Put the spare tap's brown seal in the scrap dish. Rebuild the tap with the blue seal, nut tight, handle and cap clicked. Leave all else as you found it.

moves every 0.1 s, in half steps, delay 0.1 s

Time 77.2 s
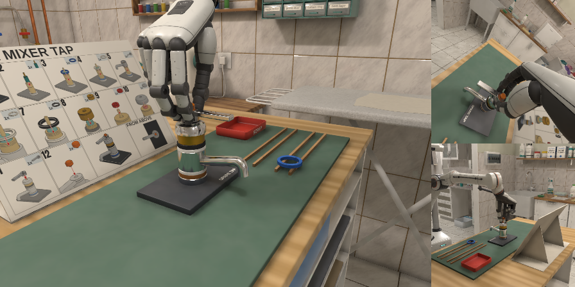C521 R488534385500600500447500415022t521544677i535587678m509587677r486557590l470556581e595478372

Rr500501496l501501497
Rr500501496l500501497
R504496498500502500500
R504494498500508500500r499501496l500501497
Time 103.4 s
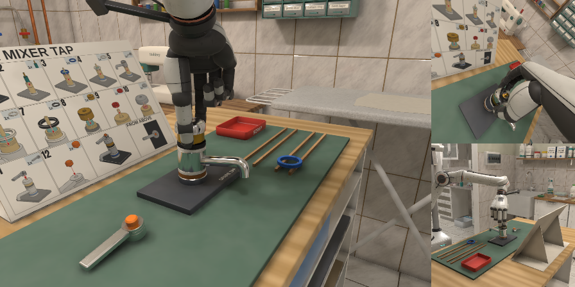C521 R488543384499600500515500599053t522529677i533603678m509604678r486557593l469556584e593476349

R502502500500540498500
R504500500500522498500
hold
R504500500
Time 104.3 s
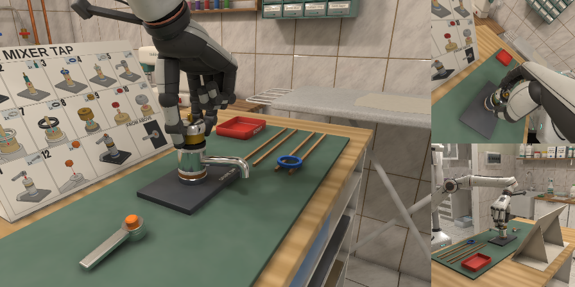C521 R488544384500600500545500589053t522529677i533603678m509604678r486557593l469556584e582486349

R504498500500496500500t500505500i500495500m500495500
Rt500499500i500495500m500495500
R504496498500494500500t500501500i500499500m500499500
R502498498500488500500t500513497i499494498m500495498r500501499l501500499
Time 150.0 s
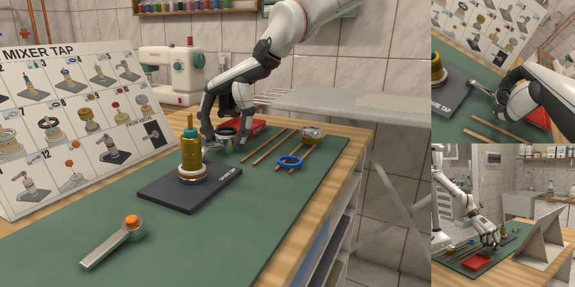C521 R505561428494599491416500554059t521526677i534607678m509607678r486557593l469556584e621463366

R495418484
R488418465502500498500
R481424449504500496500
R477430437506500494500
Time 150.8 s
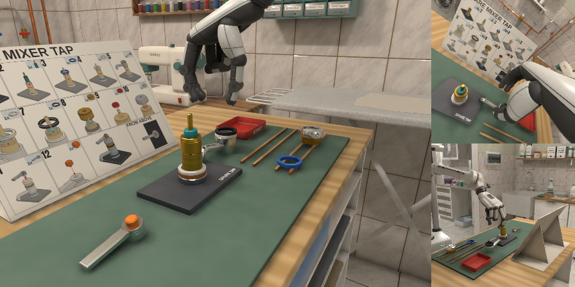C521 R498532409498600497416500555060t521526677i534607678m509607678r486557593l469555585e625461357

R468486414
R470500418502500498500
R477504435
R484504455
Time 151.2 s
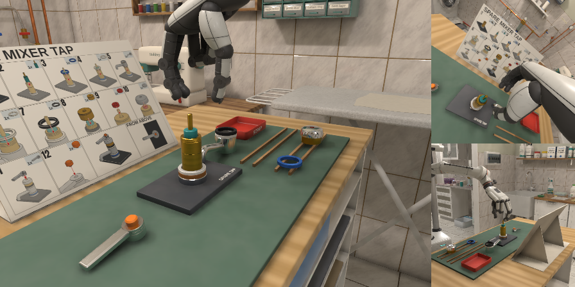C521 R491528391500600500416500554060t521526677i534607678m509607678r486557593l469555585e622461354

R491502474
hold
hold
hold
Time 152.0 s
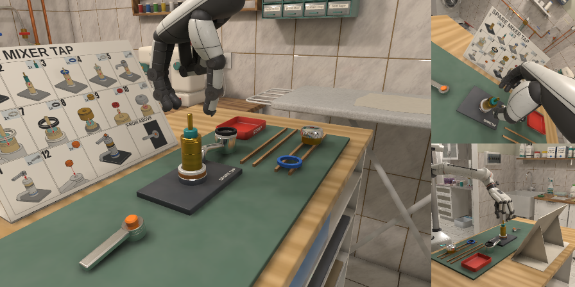C521 R488532385500600500416500554060t521526677i534607678m509607678r486557593l469555585e621462353

R504560500
R502560500
R502560500
R504558500
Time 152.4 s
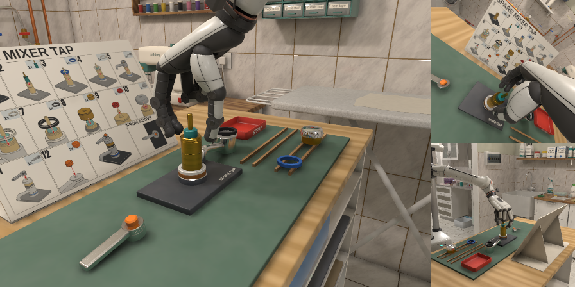C521 R488545385500600500416500554060t521526677i534607678m509607678r486557593l469555585e619462353

R504552500
R504542500
R504532500
R502520500
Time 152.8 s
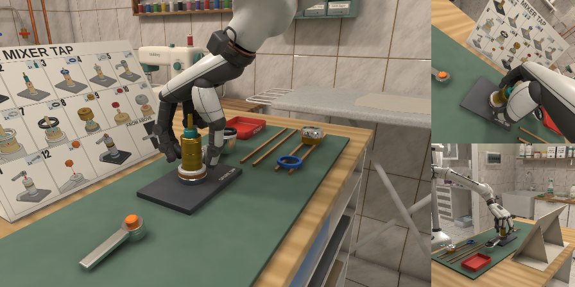C521 R488557385500600500416500554060t521526677i534607678m509607678r486557593l469555585e617463353

R502508500
hold
hold
Rt500504500i500497500m500497500
Rt500506500i500495500m500494500
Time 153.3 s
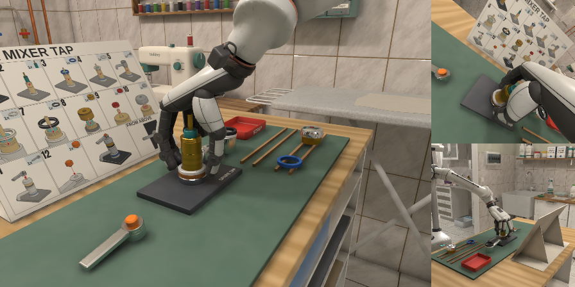C521 R488560385500600500416500554060t521526677i534607678m509607678r486557593l469555585e616463354

Rt500506500i500495500
Rt500505500i500495500m500494500
Rt500505500i500495500m500494500
Rt500499500i500495500m500494500
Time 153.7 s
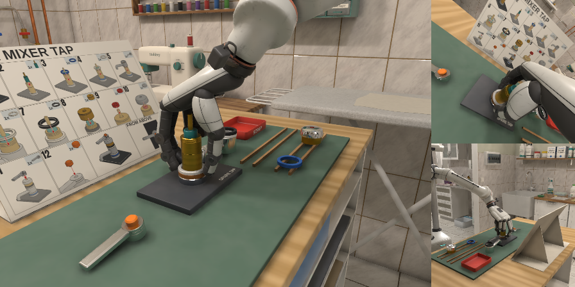C521 R488560385500600500416500554048t521531677i534602678m509601678r486557593l469555585e616463354

Rt500502499i499499499m500499499
Rt501507498i499499499m500498498r500501498l501501498
Rt501511498i499499499r500500496l501501496
Rt501509499i500497500m500497499r500500496
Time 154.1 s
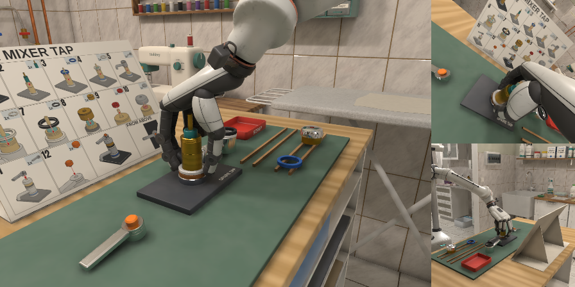C521 R488560385500600500416500554046t521532676i534600678m509599678r486557593l470555584e616463354

Rt500507499m500496499r500500496l501501496
Rr500500496l501501496
Rr500500496
R502496500r499501496l500501497
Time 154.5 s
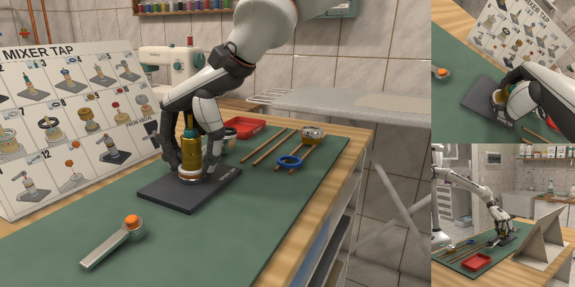C521 R488560385500600500416500554045t521533676i534600678m509599678r486557588l470557579e616463354

R502480500r499501496l500501497
R502462500
R502450500r500501497l500501497
R502444500
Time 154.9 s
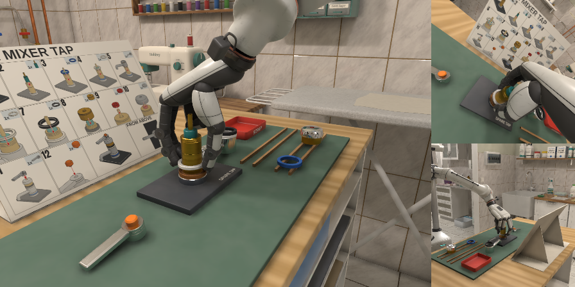C521 R488556385500600500416500554045t521533676i534600678m509599678r486558583l470558575e617463353

R502440500
R502440500r499502498l500501499
R502442500
R502440500
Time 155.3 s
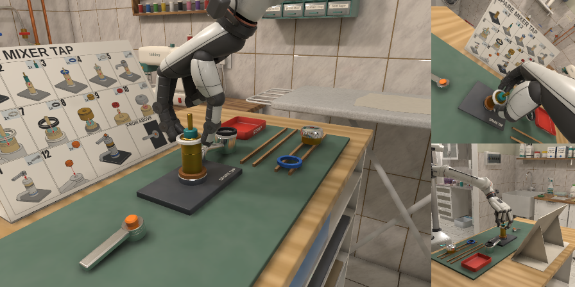C521 R488544385500600500416500554045t521533676i534600678m509599678r486559581l469559573e620462353

R506442502
R512446505
R531454516
R553468529
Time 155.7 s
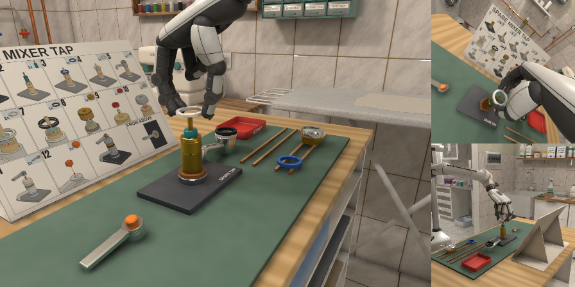C521 R489531385500600500416500554045t521533676i534600678m509599678r485560580l469560573e622461353

R574486542
R588500550
R591514553
R590522551
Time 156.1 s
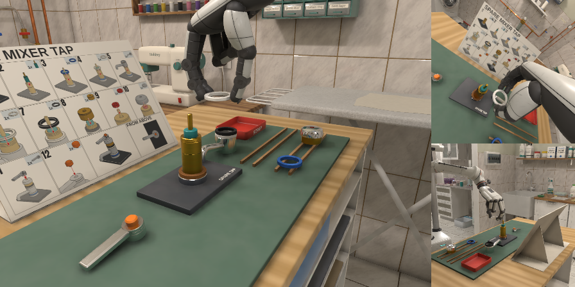C521 R504528394499600500416500554045t521533676i534600678m509599678r485560580l469560573e635458352

R590528551
R592528551
R590528551
R590530551
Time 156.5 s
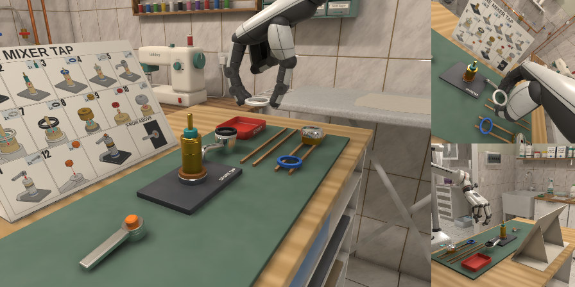C521 R524534405499600499416499554045t521533676i534600678m509599678r485560580l469560573e648457347

R588530548
R586534548
R570550540
R549568526
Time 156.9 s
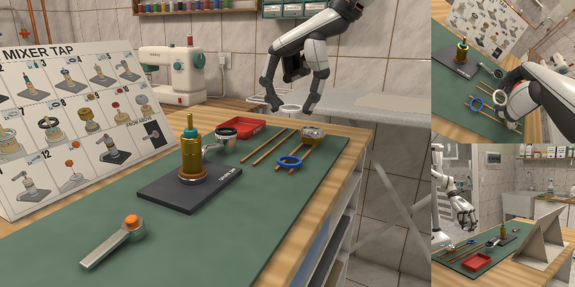C521 R543541416499600500416499554045t521533676i534600678m509599678r485560580l469560573e656458341

R523580513
R508580504
R502564500
R500542498
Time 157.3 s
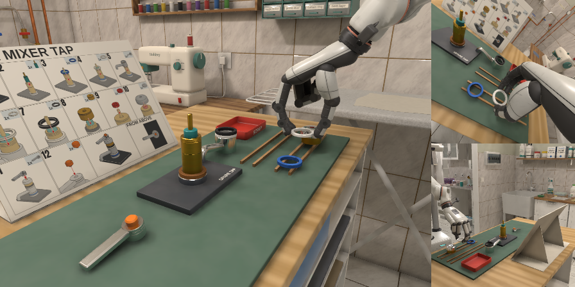C521 R549557419500600499416500554045t521533676i534600678m509599678r485560580l469560573e653458342

R500528498
R502520500
R502510500
hold
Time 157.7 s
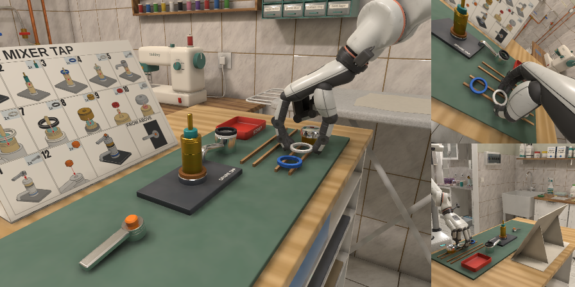C521 R549565419500600500416500554045t521533676i534600678m509599678r485560580l469560573e651458344

hold
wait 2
R500500500
R498502500
hold
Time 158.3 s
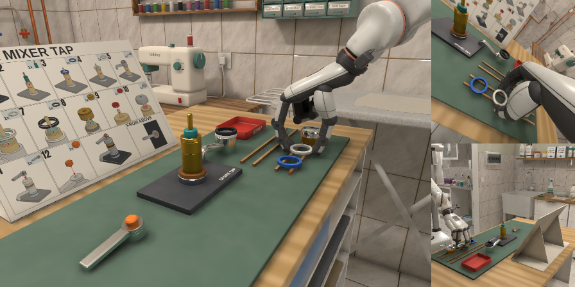C521 R549565419500600500416500554045t521533676i534600678m509599678r485560580l469560573e651458344

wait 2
Rt500504500i500498500m500499500
Rt500501500i500499500m500499500
Rt500499500i500501500m500501500
Rt500498500i500502500m500502500
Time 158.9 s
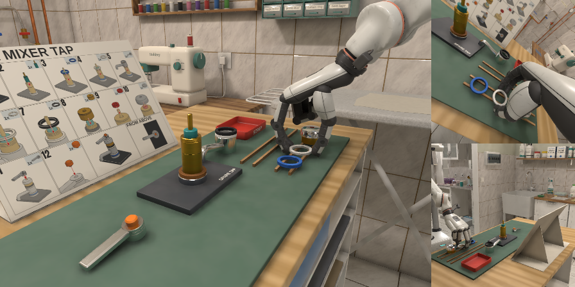C521 R549566419500600500416500554046t521532677i534600678m509599678r485560580l469560573e651458345

Rt500498500i500503500m500503500
R502498500t500497500i500503500m500503500
Rt500498500i500503500m500503500r500499502l501498503
Rr500499505l500498504
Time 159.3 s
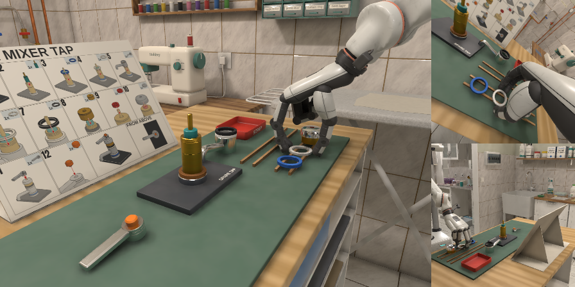C521 R549565419500600500416500554052t521529677i534603678m509603678r485560580l469560573e651458345

Rr500499505l501497508
Rm500501500r500499509l500499505
Rl500501504
Rr500499507l501500502
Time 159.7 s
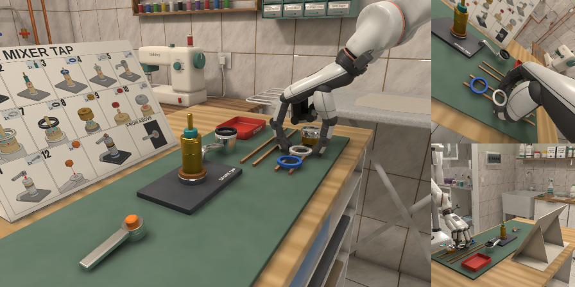C521 R549565419500600500416500554055t521529677i534605678m509604678r486558588l469557580e651458345

Rr500500503l501500502
Rr500500502
Rr500500501l500499502
R502490500t500497500i500502500m500503500
R502470500
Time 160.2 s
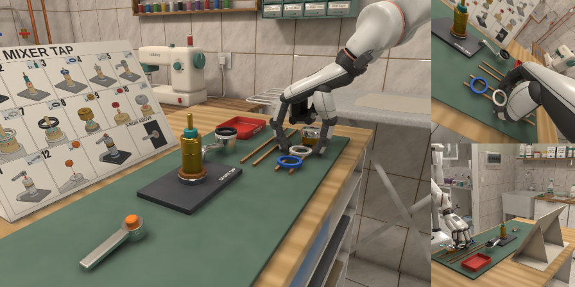C521 R549565419500600500416500554055t521529677i534605678m509605678r486557593l469557583e651458345

R498444498m500502500l501499501
R494420496
R477412487
R453420474
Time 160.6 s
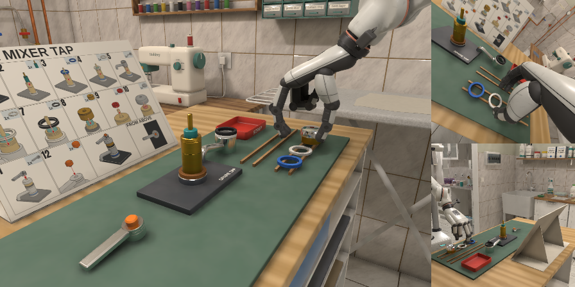C521 R548554419500600500416500554060t521526677i534607678m509607678r486557594l470555584e654458342

R432436463
R420450456
R416458452
R416458450
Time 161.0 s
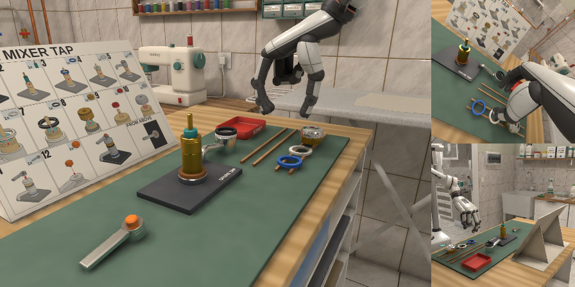C521 R535540411500600500416500554060t521526677i534607678m509607678r486557594l470555584e652458345

R416460452
R416460452
R414466450
R412474450
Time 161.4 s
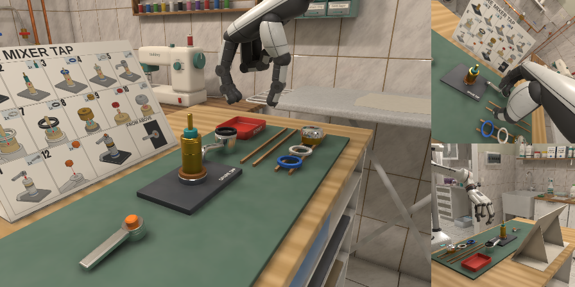C521 R516531400501600500416501555060t521526677i534607678m509607678r486557594l470555584e642458350

R412488450
R414498452
R430504458
R451504470
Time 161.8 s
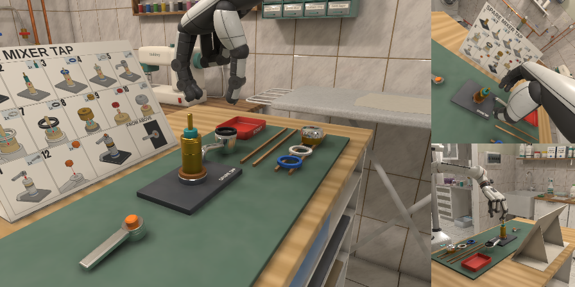C521 R496528389501600500416501554060t521526677i534607678m509607678r486557594l470555584e627460352

R475502483
R492500496
hold
hold
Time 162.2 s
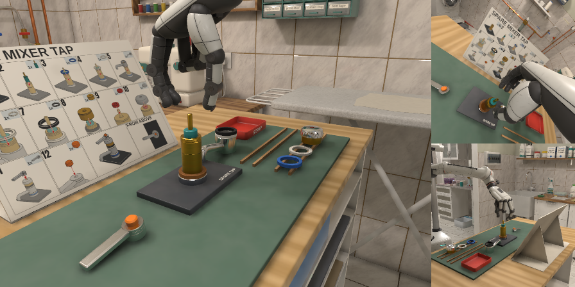C521 R488529384501600500416501554060t521526677i534607678m509607678r486557594l470555584e620462353

hold
hold
hold
R504496500
hold
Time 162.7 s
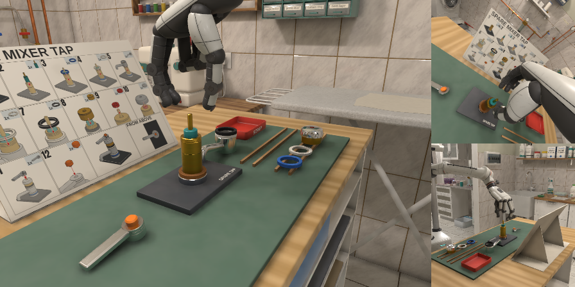C521 R488529385500600500416500554060t521526677i534607678m509607678r486557594l470555584e621461353

hold
R504498500
hold
R504500500
R502514500
R502530500
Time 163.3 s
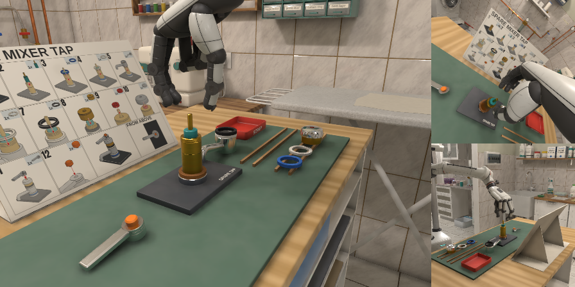C521 R489529385500600500416500554060t521526677i534607678m509607678r486557594l470555584e621461353

R502548500
R502558500
R504562500
R504562500
